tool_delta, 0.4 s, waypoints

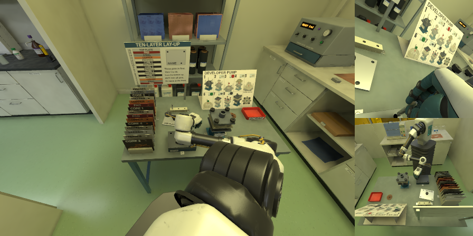R 85 588 503, 10 98 16, 52 -19 84, 0, tips 15 39 124, 22 54 125, 4 52 125, -13 48 122, -27 51 109. Base. Head -52 46. Camera 706, 0 72 69, 100 0 0

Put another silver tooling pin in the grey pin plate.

R500495517499500500500t500509497i499495497m500497498r500500500l500500500 B500500500
